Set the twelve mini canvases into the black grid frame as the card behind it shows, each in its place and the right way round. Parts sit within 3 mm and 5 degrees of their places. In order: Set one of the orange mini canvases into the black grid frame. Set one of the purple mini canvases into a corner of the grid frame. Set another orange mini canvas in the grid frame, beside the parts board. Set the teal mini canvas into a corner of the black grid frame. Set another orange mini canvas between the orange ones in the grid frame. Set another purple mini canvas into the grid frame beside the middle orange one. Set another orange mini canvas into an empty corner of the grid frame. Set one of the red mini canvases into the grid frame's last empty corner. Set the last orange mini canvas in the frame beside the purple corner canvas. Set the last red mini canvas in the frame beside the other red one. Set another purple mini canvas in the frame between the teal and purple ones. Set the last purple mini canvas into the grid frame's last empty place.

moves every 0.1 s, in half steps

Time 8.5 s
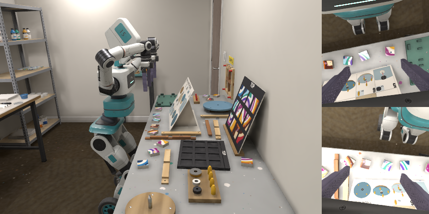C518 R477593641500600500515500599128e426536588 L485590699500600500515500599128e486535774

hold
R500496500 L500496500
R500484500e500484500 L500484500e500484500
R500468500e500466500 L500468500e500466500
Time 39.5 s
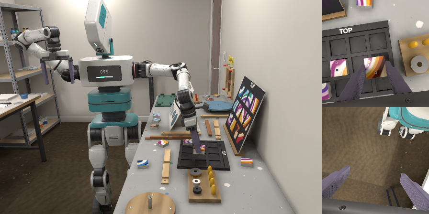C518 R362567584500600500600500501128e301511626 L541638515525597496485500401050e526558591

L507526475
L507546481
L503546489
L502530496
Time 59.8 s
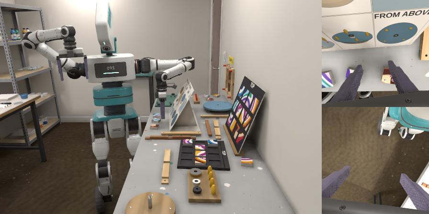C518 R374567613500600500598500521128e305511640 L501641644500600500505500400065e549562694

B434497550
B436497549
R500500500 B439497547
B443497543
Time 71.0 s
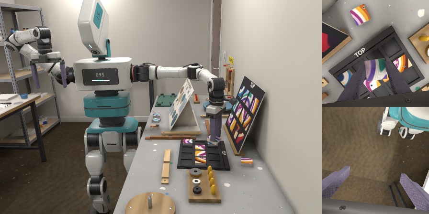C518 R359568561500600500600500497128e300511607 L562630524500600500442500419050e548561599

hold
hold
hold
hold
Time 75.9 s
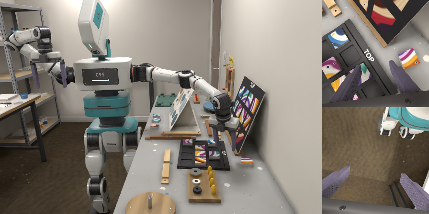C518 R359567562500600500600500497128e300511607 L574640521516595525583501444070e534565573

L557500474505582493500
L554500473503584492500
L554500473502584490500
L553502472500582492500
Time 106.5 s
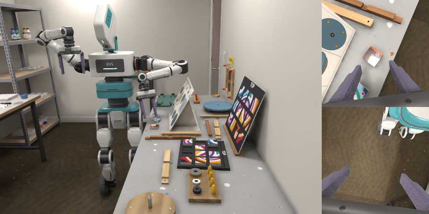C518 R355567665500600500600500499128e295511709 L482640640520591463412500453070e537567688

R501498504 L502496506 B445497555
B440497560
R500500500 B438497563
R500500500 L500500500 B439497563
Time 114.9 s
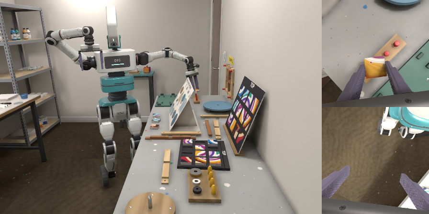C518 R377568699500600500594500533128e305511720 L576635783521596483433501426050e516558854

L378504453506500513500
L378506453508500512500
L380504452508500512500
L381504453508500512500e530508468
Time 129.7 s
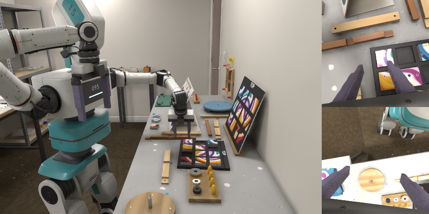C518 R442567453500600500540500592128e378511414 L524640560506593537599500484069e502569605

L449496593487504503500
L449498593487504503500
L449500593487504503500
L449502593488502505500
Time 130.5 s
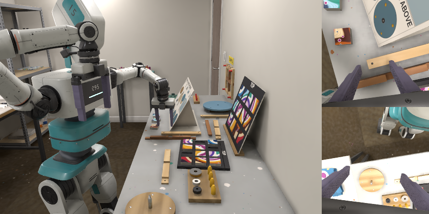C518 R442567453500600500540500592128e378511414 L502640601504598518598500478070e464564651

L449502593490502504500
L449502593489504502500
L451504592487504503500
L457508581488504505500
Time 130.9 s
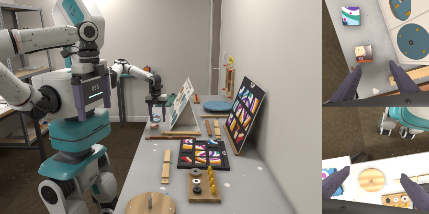C518 R442567453500600500540500592128e378511414 L491641621502600508597500475070e434558659

L465512566490504504500e416492499
L478518538490502504500
L491518516489502502500
L498512504
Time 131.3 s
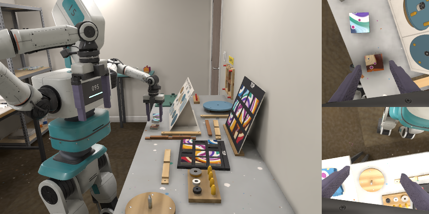C518 R442567453500600500540500592128e378511414 L487644628500600500596500473070e421557659

hold
hold
L500500500
L500502500
L497514500501502501500
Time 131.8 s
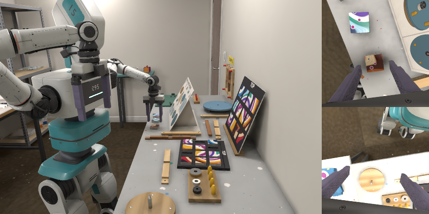C518 R442567453500600500540500592128e378511414 L487645628500600500596500473070e421557659

L496528501
L497538503
L500540500500500500475
L500530500
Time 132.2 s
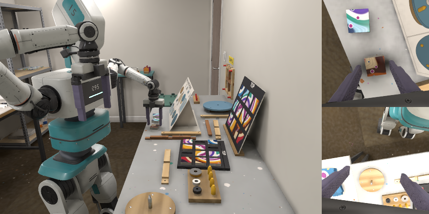C518 R442567453500600500540500592128e378511414 L487652628499600500596501472070e424557660

L500516500
L500506500
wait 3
L500502500500500500494
hold
hold
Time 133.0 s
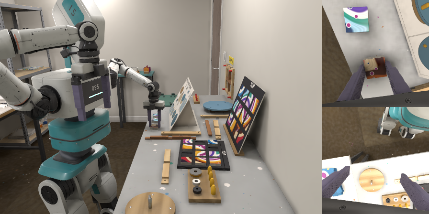C518 R442567453500600500540500592128e378511414 L487654628499600500596501472050e426557660

L500490500
L500478500
L500460497e482502500
L503448492500504500500e486506499
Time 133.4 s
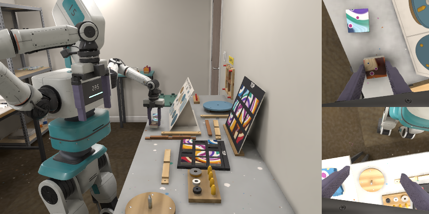C518 R442567453500600500540500592128e378510414 L487649628499600500596501472050e423557659

L510452475500514500500
L515462460500526500500
L523474450500548500500
L524484446500566500500
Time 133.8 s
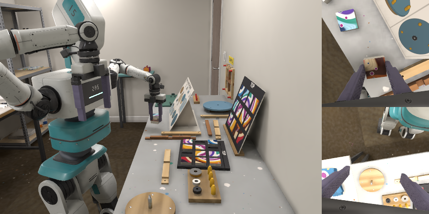C518 R442567453500600500540500592128e378511414 L490641620500600501588501453050e428558660

L525490443500574500500
L523492442500576500500
L525496441497576500500
L525498443497576500500
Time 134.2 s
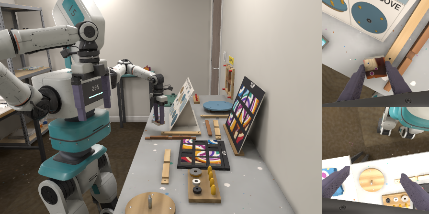C518 R442567453500600500540500592128e378511414 L495639608500600501548501412050e441559659

L525498443500576500500
L525500443500576500500
L526500442499578499500
L525500443499578499500
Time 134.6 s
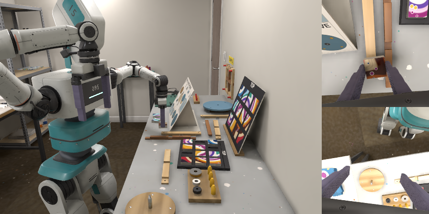C518 R442567453500600500540500592128e378511414 L500639597500600500500500400050e456562655

L525500443499576499500
L525500443500576500500
L526500442500578500500e564510467
L526500442499578499500e560504462
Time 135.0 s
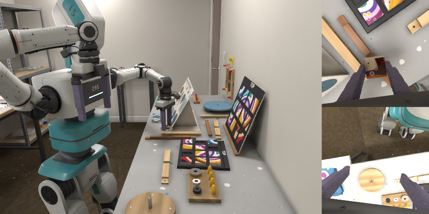C518 R442567453500600500540500592128e378511414 L506639583500600500438500421050e469565648

L526500442499576499500e555502462
L523500442499576499500
L523500442499578499500
L525500443499578499500
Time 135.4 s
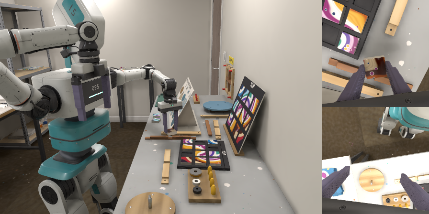C518 R442567453500600500540500592128e378511414 L511639571500600500408500462050e481566639

L525500443500578500500
L525500443500576500500
L526500442499576499500
L526500442499578499500
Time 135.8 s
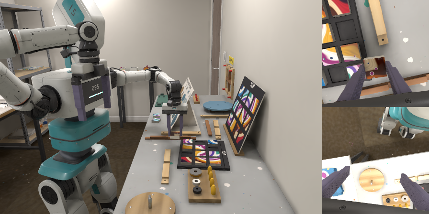C518 R442567453500600500540500592128e378511414 L517639557500600500403500526050e490568628

L523500442499578499500e534500448
L523500442499578499500e531498448
L525504443500578497500e530500444
L525508443500578497500e527504444
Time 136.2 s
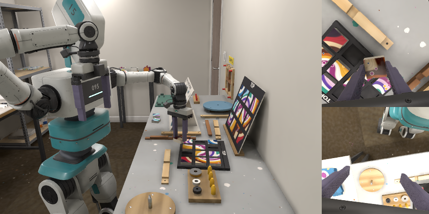C518 R442567453500600500540500592128e378510414 L522639545500600500434500576050e498568616

L525510443499578499500e525502443
L523514445500576500500
L521522452499574499500
L518532460499570499500
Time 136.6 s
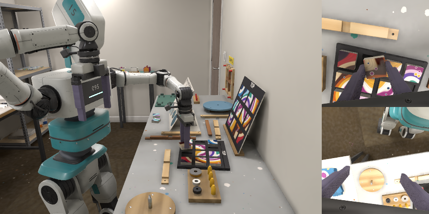C518 R442567453500600500540500592128e378511414 L527643533500600500486500599050e502569604

L511534477499554499500
L503528492500534500500
L501514499500516500500
hold
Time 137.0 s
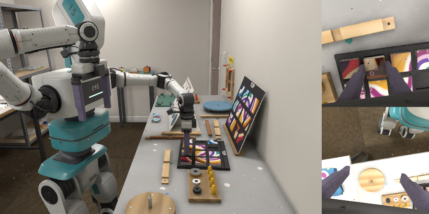C518 R442567453500600500540500592128e378511414 L528648530500600499515501599050e503572600

hold
hold
hold
L499500501
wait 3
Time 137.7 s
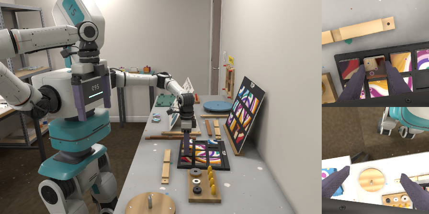C518 R442567453500600500540500592128e378511414 L528648530500600499515501599050e503572601

L500504500
L500510500501502499500
L500516500
L500518500500500500510
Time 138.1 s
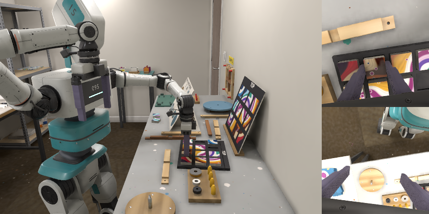C518 R442567453500600500540500592128e378511414 L528650530500600500516500599050e503573600

L500514500500500500505
hold
L500502500
hold
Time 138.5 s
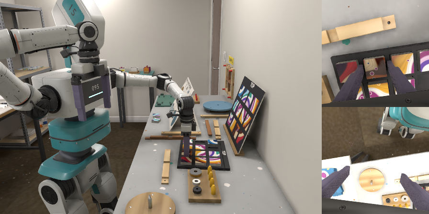C518 R442567453500600500540500592128e378511414 L528652530500600500516500599057e503573600

hold
hold
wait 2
L500488500
L500474500
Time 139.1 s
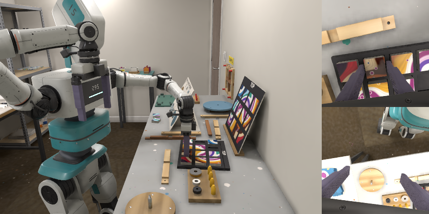C518 R442567453500600500540500592128e378511414 L528650530500600500516500599055e503573600

L498454507
L495440521500498500515
L487440552500488500500
L478454584501476501500
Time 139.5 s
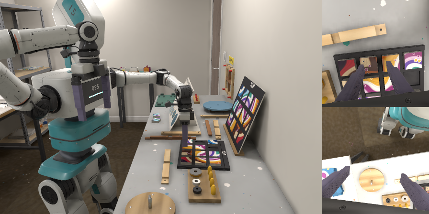C518 R442567453500600500540500592128e378511414 L526639538501600500510500600062e502568607

L474470603501468501500
L471484609499466501500
L470494610499466501500
L470500610501464501500
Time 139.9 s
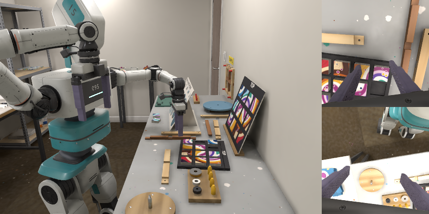C518 R442567453500600500540500592128e378511414 L521635558501600499487501599070e490566628

L470502610503464503500
L471500612501466501500
L471500612501466501500
L471500609501464501500
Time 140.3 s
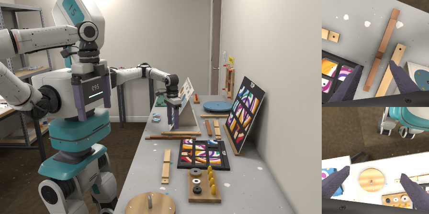C518 R442567453500600500540500592128e378511414 L514636583500600500461501592070e472564646

L471500609501464501500
L471500612501466501500
L471500612501466501500e404490540
L472500610501464499500e406498530
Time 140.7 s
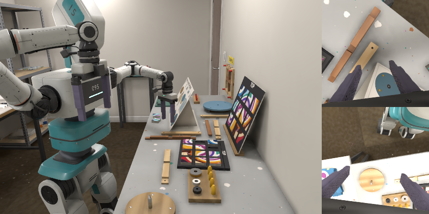C518 R442567453500600500540500592128e378511414 L508636607500600500438500579070e451562656

L472500610501464499500
L472500610501466501500
L470500610501466501500
L471500612501464501500
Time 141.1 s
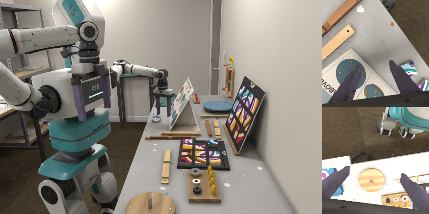C518 R442567453500600500540500592128e378511414 L501636634500600500418500557070e432560660

L471500612500464500500e436498501
L472500610501466499500e445502498
L472500610503466500500e458502498
L472502610501464501500
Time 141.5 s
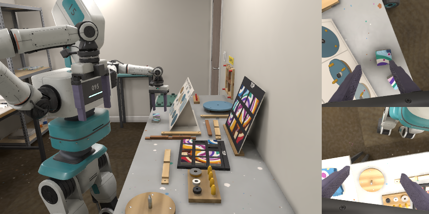C518 R442567453500600500540500592128e378510414 L495636658500600500406500533070e420560659

L471508609501464501500
L471514606503466500500
L476524588501466499500
L483534566501466499500e504514502
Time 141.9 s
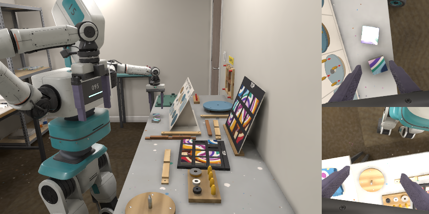C518 R442567453500600500540500592128e378510414 L490639677500600499400500510070e417560659

L492534536503470500500
L499526511503476500500
L500514500500486500500
hold
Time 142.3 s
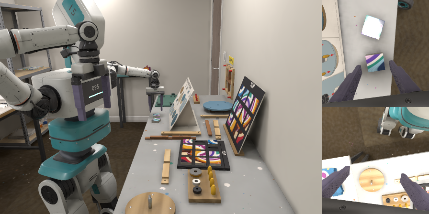C518 R442567453500600500540500592128e378511414 L488645682500600500400500492070e418561659

hold
hold
hold
L500514500
L500530500501498501500
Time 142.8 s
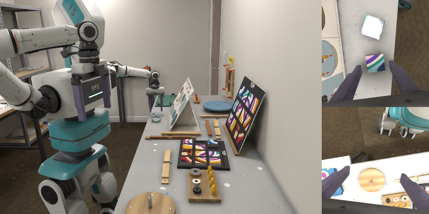C518 R442567453500600500540500592128e378511414 L489647682500600500400500492070e419562659

L500538500
L500540500501500499475
L500530500
L500516500500500500500
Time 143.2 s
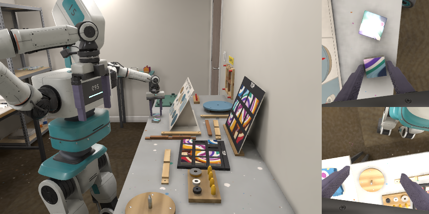C518 R442567453500600500540500592128e378511414 L488654682500600501400500491050e420563659

L500506500
hold
hold
L500504500500500500494
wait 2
L500494500
L500480497e492502500
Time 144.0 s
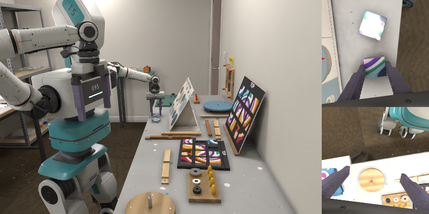C518 R442567453500600500540500592128e378511414 L489653682500600501400500491050e420562659

L499454493e489494497
L501436480500502500500e485488498
L502440445500510500500e480484496
L505454407500522500500e480486496
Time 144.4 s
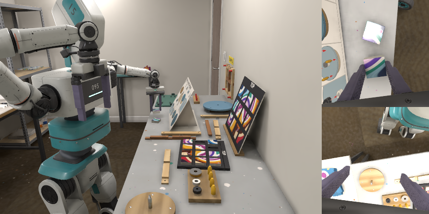C518 R442567453500600500540500592128e378510414 L489643679500600501400500493050e416560659

L507472387499530501500e487494498
L510486379499534501500e508498500
L514496378499536501500e520500504
L516500376499536501500e534502505
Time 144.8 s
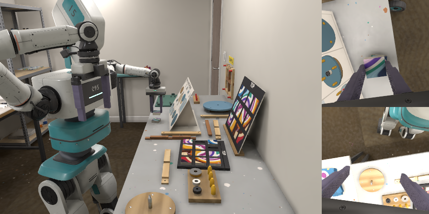C518 R442567453500600500540500592128e378511414 L490638654500600502401500515050e417559659

L523500375497536500500e548502506
L526502378499536501500e566506505
L532498380499534501500e581506503
L538500383497534500500e595508496
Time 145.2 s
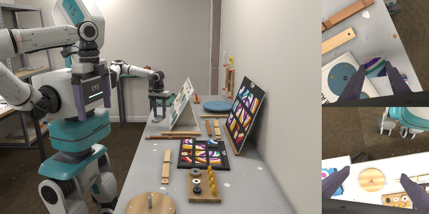C518 R442567453500600500540500592128e378511414 L496638624500600501410499544050e431560660

L543502386497536500500
L550500388499536501500
L559500392500536500500
L564500395499536499500
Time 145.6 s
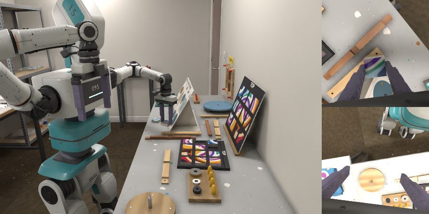C518 R442567453500600500540500592128e378511414 L506638603499600501423499564050e457563654

L570500401499534499500
L575500404499534499500
L579500405499536499500e598502426
L582500408499536499500
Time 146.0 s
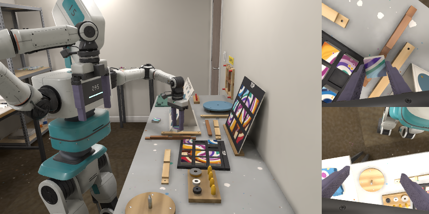C518 R442567453500600500540500592128e378511414 L523638578499600501446499584050e480565640

L587498412499536499500
L589500413499536499500
L591500416500536497500
L592504420499536496500
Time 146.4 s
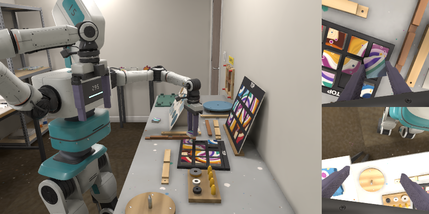C518 R442567453500600500540500592128e378511414 L542638559499600501471499596050e497566618

L594508422497534497500
L591516427499534499500
L574530442500536497500
L553540461500536494500
